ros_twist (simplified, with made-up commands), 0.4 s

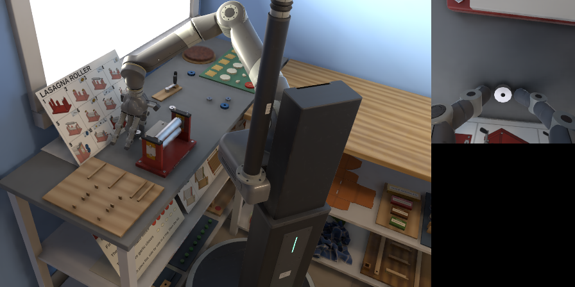R 487 373 884, 0 0 -100, -70 72 0, 34, tips 0 -30 176, 30 122 159, 0 27 178, -30 125 157. Base. Camera -822 657 1870, 71 -35 -62, -38 -92 8

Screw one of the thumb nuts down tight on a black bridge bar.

twist: {linear: {x: 0.000, y: 0.000, z: 0.000}, angular: {x: 0.00, y: 0.00, z: 0.00}}
gripper: {position: 0.009}
thumb: {thumb_x: 0.000, thumb_y: 0.012, thumb_z: -0.002}
index: {index_x: 0.000, index_y: 0.000, index_z: 0.000}
middle: {middle_x: 0.000, middle_y: -0.010, middle_z: 0.000}
ring: {ring_x: 0.000, ring_y: 0.000, ring_z: 0.000}
cmd_vel: {linear: {x: 0.000, y: 0.000}, angular: {z: 0.000}}
